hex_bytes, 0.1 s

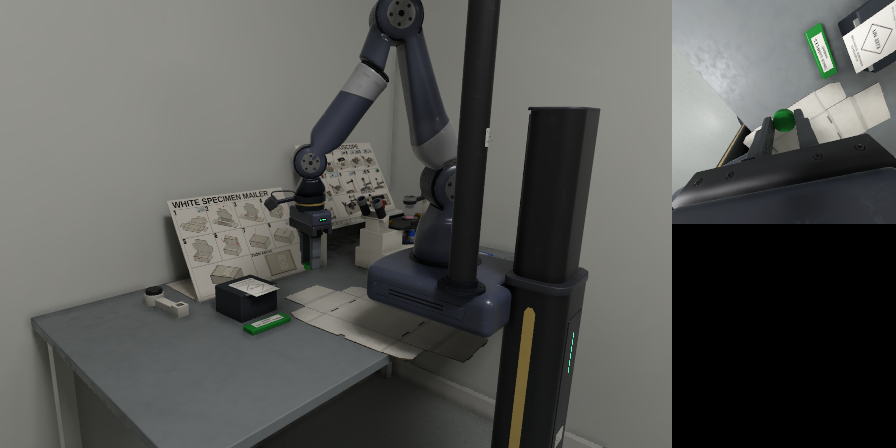R -52 315 996, 1 100 1, -53 0 85, 31. Base. Camera 1265, 0 22 97, 100 -2 0

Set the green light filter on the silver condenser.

6FD8987BE8057F4800BDC800800800
